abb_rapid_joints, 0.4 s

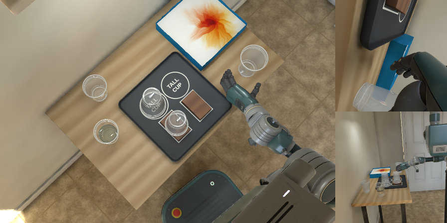R joints -41 24 5 133 -26 -40 -25, 355 -334 61, 45 -77 -45, 83 55 -12, 91, tips 15 -6 124, 21 100 126, 4 99 125, -13 100 121, -28 99 105. Torso joints 737. Base. Camera 225 106 1224, 17 -15 -97, -62 -78 1
MoveAbsJ [-40.6,24.1,5.0,132.6,-25.6,-40.0,-24.8], vmax, fine, tool0;
g_MoveTo 90.5;
Set_thumb [15.4,-5.9,124.2];
Set_index [21.3,99.9,125.9];
Set_middle [3.9,99.4,125.2];
Set_ring [-12.6,100.0,121.3];
Set_little [-27.6,99.0,104.9];
Set_torso [737.4];
Set_base [0.0,0.0,0.0];

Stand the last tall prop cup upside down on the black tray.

MoveAbsJ [-37.6,28.5,7.8,125.3,-21.1,-35.8,-23.1], vmax, fine, tool0;
g_MoveTo 86.6;
Set_thumb [14.5,-4.3,124.1];
Set_index [21.3,97.2,125.3];
Set_middle [3.9,97.5,125.2];
Set_ring [-12.7,98.7,121.3];
Set_little [-27.7,97.9,105.8];
